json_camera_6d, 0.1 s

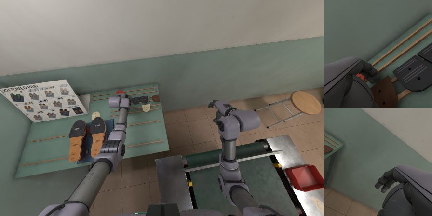R 299 30 635, 0 39 92, -4 -92 39, 71, tips 15 4 125, 24 89 125, 5 89 125, -11 40 66, -27 38 59. L -308 -54 926, 0 40 92, 17 91 -39, 78, tips 15 0 124, 25 -93 125, 5 -93 125, -11 -40 66, -27 -37 60. Base. Camera 1652, 0 -39 -92
{"right": {"position": [0.299, 0.030, 0.635], "rotation": [-0.999, 0.033, -0.017, -0.037, -0.918, 0.394], "gripper": 0.071, "thumb": [0.015, 0.004, 0.125], "index": [0.024, 0.089, 0.125], "middle": [0.005, 0.089, 0.125], "ring": [-0.011, 0.040, 0.066], "little": [-0.027, 0.038, 0.059]}, "left": {"position": [-0.308, -0.054, 0.926], "rotation": [0.986, -0.153, 0.066, 0.167, 0.905, -0.391], "gripper": 0.078, "thumb": [0.015, 0.000, 0.124], "index": [0.025, -0.093, 0.125], "middle": [0.005, -0.093, 0.125], "ring": [-0.011, -0.040, 0.066], "little": [-0.027, -0.037, 0.060]}, "base": [0.000, 0.000, 0.000]}

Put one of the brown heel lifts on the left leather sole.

{"right": {"position": [0.299, 0.030, 0.635], "rotation": [-0.999, 0.033, -0.018, -0.038, -0.918, 0.394], "gripper": 0.070, "thumb": [0.015, 0.003, 0.125], "index": [0.025, 0.089, 0.125], "middle": [0.005, 0.090, 0.125], "ring": [-0.011, 0.040, 0.066], "little": [-0.027, 0.038, 0.059]}, "left": {"position": [-0.308, -0.052, 0.931], "rotation": [0.986, -0.154, 0.066, 0.167, 0.906, -0.390], "gripper": 0.078, "thumb": [0.015, -0.001, 0.124], "index": [0.025, -0.094, 0.125], "middle": [0.005, -0.094, 0.125], "ring": [-0.012, -0.040, 0.066], "little": [-0.027, -0.037, 0.060]}, "base": [0.000, 0.000, 0.000]}
